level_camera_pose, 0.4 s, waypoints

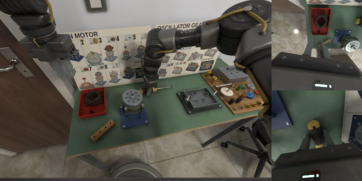R 63 495 416, -5 100 -1, -24 0 97, 42. L -235 258 294, 0 100 0, 100 0 0, 26. Base. Head 0 50. Camera 510, 0 77 64, 100 0 0
R516624354495600499476500597042 L441564323500600500600500500026 B500500500 E500500

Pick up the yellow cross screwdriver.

R516623354496600499477500597002 B500500499 E500498
